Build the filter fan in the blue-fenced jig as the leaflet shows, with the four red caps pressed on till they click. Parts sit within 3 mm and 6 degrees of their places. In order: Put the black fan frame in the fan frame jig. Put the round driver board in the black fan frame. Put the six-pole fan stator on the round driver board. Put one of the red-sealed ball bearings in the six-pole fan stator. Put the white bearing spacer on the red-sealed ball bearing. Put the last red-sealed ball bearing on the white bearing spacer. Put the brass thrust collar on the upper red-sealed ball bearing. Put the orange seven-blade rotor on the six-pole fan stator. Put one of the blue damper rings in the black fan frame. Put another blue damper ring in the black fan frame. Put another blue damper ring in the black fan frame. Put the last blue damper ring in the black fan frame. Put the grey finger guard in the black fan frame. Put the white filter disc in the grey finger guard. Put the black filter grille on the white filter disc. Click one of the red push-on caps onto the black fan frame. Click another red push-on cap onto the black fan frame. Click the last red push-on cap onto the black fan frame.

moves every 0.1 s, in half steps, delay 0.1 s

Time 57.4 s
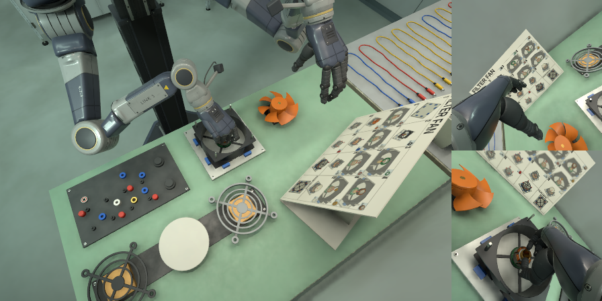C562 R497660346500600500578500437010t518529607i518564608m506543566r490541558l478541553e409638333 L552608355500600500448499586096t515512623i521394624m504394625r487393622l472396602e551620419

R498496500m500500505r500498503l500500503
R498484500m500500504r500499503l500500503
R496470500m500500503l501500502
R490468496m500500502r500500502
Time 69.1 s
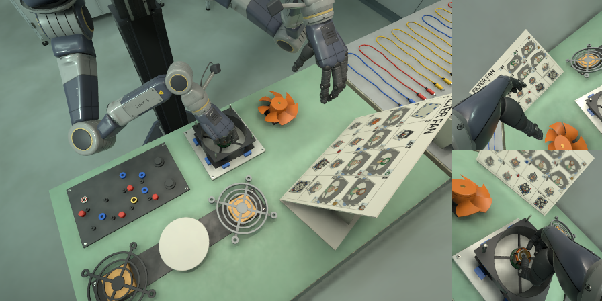C562 R497659346505600508578501437011t518529606i518564608m507545565r490541557l478541552e406640334 L552608355500600500448499586096t515512623i521394624m504394625r487393622l472396602e551620419

Rm500500506l501499505
Rm500499505r500500502
Rm500499504r500500502l500500503
Rr500500502
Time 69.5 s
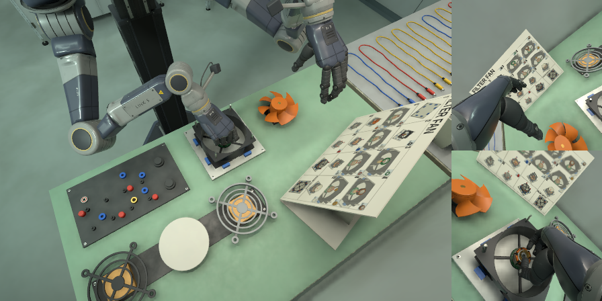C562 R497659346505600508578501437010t518529606i518564608m507544572r490541563l479539557e406640334 L552608355500600500448499586096t515512623i521394624m504394625r487393622l472396602e551620419

Rr500500502l500500502
R498498502r500500502
R498484502
R496470502
R490466498500498500500
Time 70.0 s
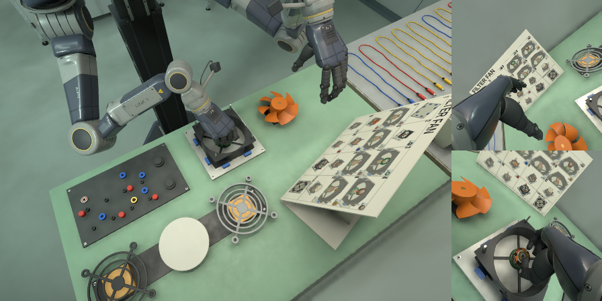C562 R497657346505600508578501437010t518529606i518564608m507544574r490541566l478539560e407639333 L551608355500600500448499586096t515512623i521394624m504394625r487393622l472396602e551620419

R478466490500496500500i500501500e488484486
R452474478498494500500e458492490
R428480466498492500500e430504498
R414488460498490500500e410510508
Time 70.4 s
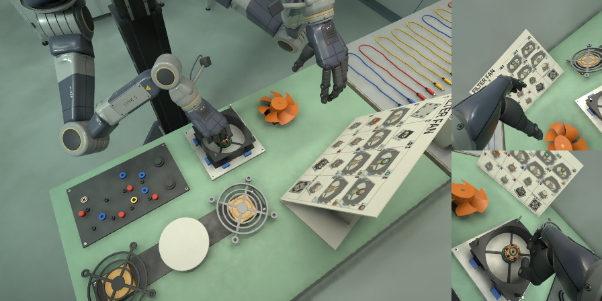C562 R490651343504600507580501440011t518529606i518565608m506544574r490541566l478539560e403636331 L552608355500600500448499586096t515512623i521394624m504394625r487393622l472396602e551620419

R406492456498488500500e402512518
R404496456498486502500e402514528
R404498456498486502500e406514536
R406498456498486502500e412510542
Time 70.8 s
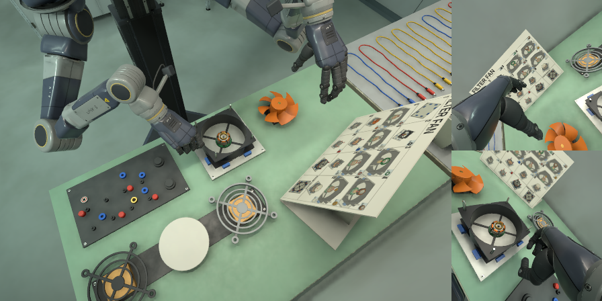C562 R469649333504600506585500448011t518529606i518565608m506544574r490541566l478539560e381640335 L551608354500600500448500586096t515512623i521394624m504394625r487393622l472396602e551620419

R406500454498486502500e420508546
R406500454498484502500e428504548
R404500454496484502500
R404498454496484502500
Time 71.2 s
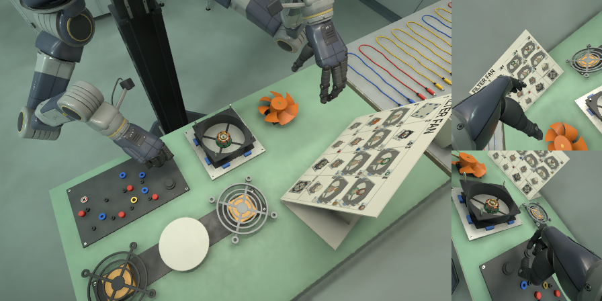C562 R448649322503600505591500458011t518529606i518565608m506544574r490541566l478539560e363642346 L551608354500600500448499586096t515512623i521394624m504394625r487393622l472396602e551620419

R406498456498484502500
R406500456498486502500
R406500454496486502500e464486526
R406500454496486502500e466482518
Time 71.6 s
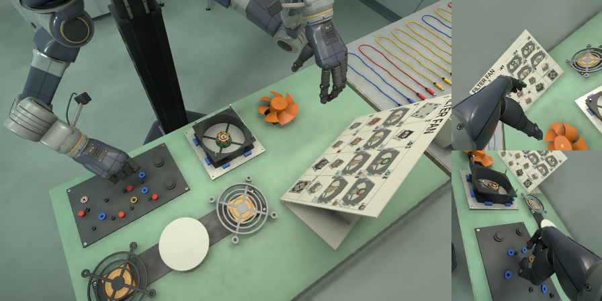C562 R427649312502600503595499469011t518529606i518565608m506544574r490541566l478539560e353642356 L551608354500600500448499586096t515512623i521394624m504394625r487393622l472396602e551620419

R406504456498486502500e472482514
R408510458498486502500
R414516460498488502500
R430524468498490502500
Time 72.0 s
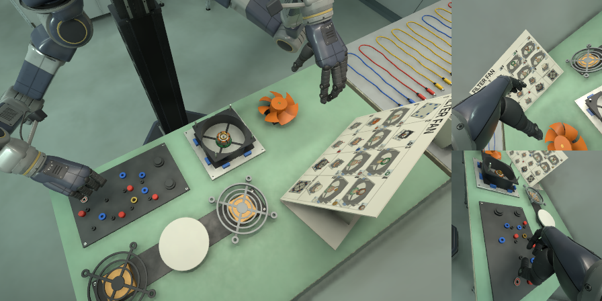C562 R406651302501600501598499479011t518529606i518565608m506544574r490541566l478539560e346638360 L551608354500600501448499586096t515512623i521394624m504394625r487393622l472396602e551620419

R446532474498492502500
R466534486498496502500
R486530496498498502500
R496516500
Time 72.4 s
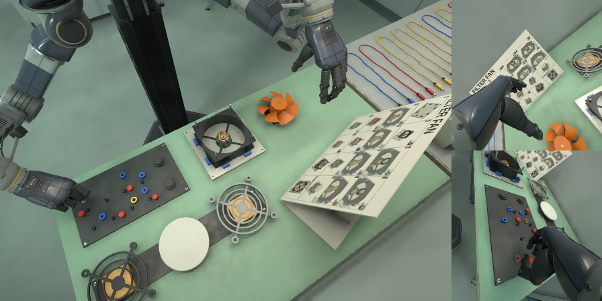C562 R396657297500600500599500484011t518529606i518565608m506544574r490541566l478539560e345639362 L551608354500600501448499586096t515512623i521394624m504394625r487393622l472396602e551620419

hold
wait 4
R502498502
hold
hold
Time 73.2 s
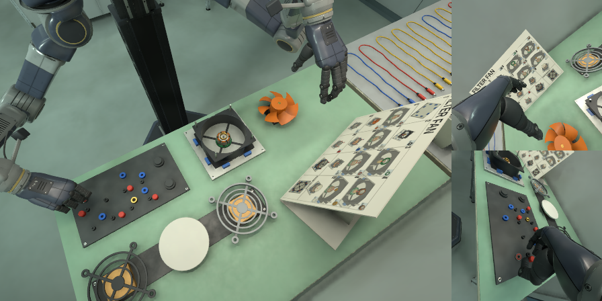C562 R396659296500600500599500484011t518529606i518565608m506544574r490541566l478539560e346639362 L551608354500600501448499586096t515512623i521394624m504394625r487393622l472396602e551620419

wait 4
R500518504500498500500e500502504
R502536504
R502540502
R500536502
